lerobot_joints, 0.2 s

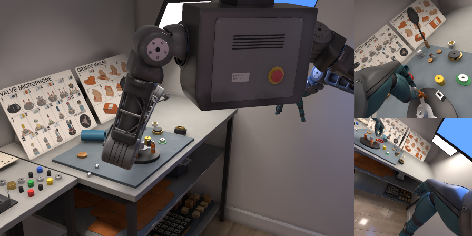R joints -50 46 37 127 74 -56 -30, 330 -419 168, 0 0 -100, 86 50 1, 96, tips 15 -12 123, 21 106 124, 4 106 125, -13 107 122. L joints -1 18 -24 116 -14 -87 56, 461 211 101, -1 0 -100, -87 -49 0, 2, tips 15 -35 124, 16 -59 126, 7 -45 62, -10 -42 56. Torso joints 502. Base. Camera -975 498 738, 89 -28 -37, -29 -96 3
{"right_j1.pos": -50.3, "right_j2.pos": 46.5, "right_j3.pos": 36.8, "right_j4.pos": 126.9, "right_j5.pos": 73.7, "right_j6.pos": -56.1, "right_j7.pos": -29.6, "right_grip.pos": 100, "right_thumb_x.pos": 14.9, "right_thumb_y.pos": -12.0, "right_thumb_z.pos": 123.1, "right_index_x.pos": 21.1, "right_index_y.pos": 105.7, "right_index_z.pos": 124.2, "right_middle_x.pos": 3.9, "right_middle_y.pos": 106.3, "right_middle_z.pos": 125.3, "right_ring_x.pos": -12.5, "right_ring_y.pos": 106.7, "right_ring_z.pos": 121.6, "left_j1.pos": -1.2, "left_j2.pos": 18.2, "left_j3.pos": -23.7, "left_j4.pos": 116.3, "left_j5.pos": -14.4, "left_j6.pos": -87.0, "left_j7.pos": 55.7, "left_grip.pos": 3, "left_thumb_x.pos": 15.1, "left_thumb_y.pos": -35.0, "left_thumb_z.pos": 124.0, "left_index_x.pos": 15.6, "left_index_y.pos": -59.4, "left_index_z.pos": 125.7, "left_middle_x.pos": 6.7, "left_middle_y.pos": -45.4, "left_middle_z.pos": 62.4, "left_ring_x.pos": -10.1, "left_ring_y.pos": -42.4, "left_ring_z.pos": 56.0, "t1.pos": 502.1, "forward.pos": 0.0, "left.pos": 0.0, "turn_left.pos": 0.0}

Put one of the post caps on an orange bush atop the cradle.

{"right_j1.pos": -50.3, "right_j2.pos": 46.5, "right_j3.pos": 36.8, "right_j4.pos": 126.9, "right_j5.pos": 73.7, "right_j6.pos": -56.1, "right_j7.pos": -29.6, "right_grip.pos": 100, "right_thumb_x.pos": 14.9, "right_thumb_y.pos": -12.0, "right_thumb_z.pos": 123.1, "right_index_x.pos": 21.1, "right_index_y.pos": 105.6, "right_index_z.pos": 124.3, "right_middle_x.pos": 3.9, "right_middle_y.pos": 106.3, "right_middle_z.pos": 125.3, "right_ring_x.pos": -12.6, "right_ring_y.pos": 106.7, "right_ring_z.pos": 121.6, "left_j1.pos": -1.1, "left_j2.pos": 18.0, "left_j3.pos": -24.3, "left_j4.pos": 115.1, "left_j5.pos": -15.0, "left_j6.pos": -87.0, "left_j7.pos": 55.8, "left_grip.pos": 1, "left_thumb_x.pos": 16.0, "left_thumb_y.pos": -45.5, "left_thumb_z.pos": 120.7, "left_index_x.pos": 17.5, "left_index_y.pos": -47.2, "left_index_z.pos": 121.8, "left_middle_x.pos": 6.6, "left_middle_y.pos": -45.4, "left_middle_z.pos": 62.3, "left_ring_x.pos": -10.0, "left_ring_y.pos": -42.5, "left_ring_z.pos": 55.9, "t1.pos": 502.1, "forward.pos": 0.0, "left.pos": 0.0, "turn_left.pos": 0.0}
